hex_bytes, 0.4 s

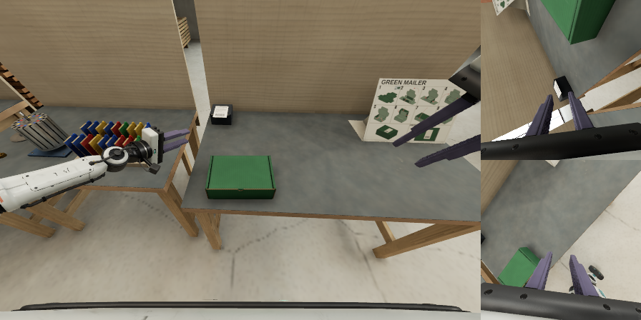R 332 216 217, 1 96 30, 50 25 -83, 39. L -227 430 509, 51 34 79, -31 93 -20, 35. Base. Head 0 48. Camera 1354, 0 75 66, 100 0 0

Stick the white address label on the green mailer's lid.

8057F97F4800800800B105F074F8649B146E556BA7800800800800800
